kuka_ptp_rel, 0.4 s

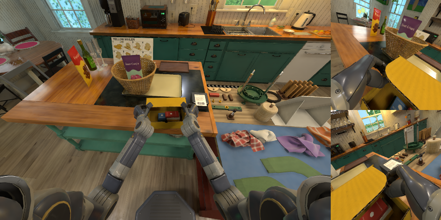R joints 13 13 -36 91 -37 -50 112, 605 -122 123, 72 40 -57, 53 -84 7, 2, tips 16 40 124, 24 59 126, 5 54 126, -10 43 56, -22 42 50. L joints 8 13 -35 91 -41 -54 118, 599 115 123, 74 -36 -57, -48 -87 -7, 2, tips 16 -39 124, 26 -58 127, 6 -53 125, -10 -43 56, -22 -42 51. Torso joints 679. Base. Head 0 49. Camera 106 0 677, 65 0 -76, 0 -100 0

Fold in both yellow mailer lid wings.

R: PTP_REL {A1 0.07, A2 -0.13, A3 0.00, A4 0.15, A5 -0.01, A6 0.04, A7 -0.08}
R: GRIP(7.8)
R: SET_thumb({thumb_x 1.1, thumb_y -11.5, thumb_z 2.3})
R: SET_index({index_x 1.3, index_y 12.4, index_z 2.7})
R: SET_middle({middle_x 0.1, middle_y 12.7, middle_z 4.0})
L: PTP_REL {A1 -0.02, A2 -0.08, A3 -0.03, A4 0.12, A5 -0.09, A6 -0.05, A7 0.02}
L: GRIP(0.0)
L: SET_index({index_x -0.3, index_y 1.2, index_z -1.1})
